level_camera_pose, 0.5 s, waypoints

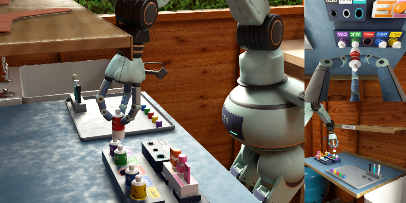R -84 353 946, -19 98 -5, -20 -8 -98, 25, tips 0 -20 146, 17 10 146, -18 10 145. Base. Camera 512, 0 32 95, 100 1 0
R479588487481598495480492402025t500500500i500500500m500500500 B500500500

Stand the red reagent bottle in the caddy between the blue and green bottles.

R484602474482598495480492402010t500510496i487493493m512493494
